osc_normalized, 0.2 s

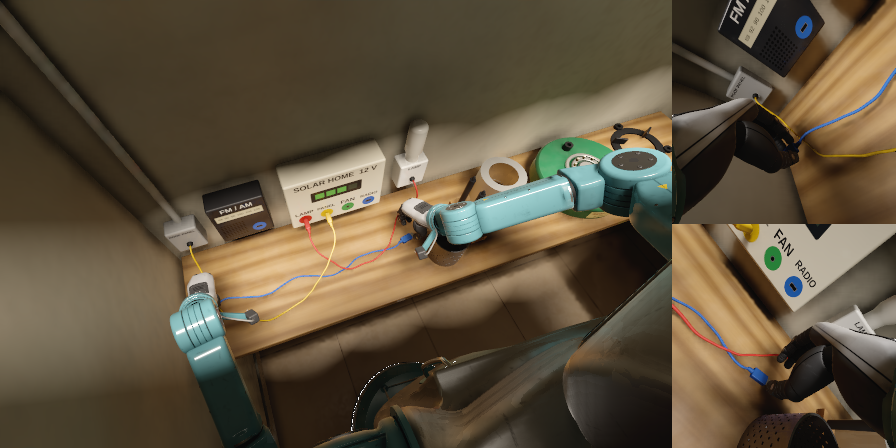R 475 -51 53, 4 -6 -100, 98 22 2, 32, tips 15 23 124, 21 71 125, 4 71 125. L 410 456 83, 0 20 -98, -99 -12 -3, 12, tips 15 -32 124, 21 -58 125, 3 -58 125. Base. Camera 118 229 821, 48 -11 -87, -27 -96 -3

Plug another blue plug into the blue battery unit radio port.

[-0.021, 0.047, -0.138, 0.000, -0.014, 0.052, 0.32, 0.000, 0.000, 0.000, 0.000, 0.000, 0.000, 0.000, 0.000, 0.000, 0.000, 0.000, 0.000, 0.000, 0.000, 0.000, 1.00, 0.000, 0.000, 0.000, 0.000, 0.000, 0.000, 0.000, 0.000, 0.000, 0.000, 0.000, 0.000]
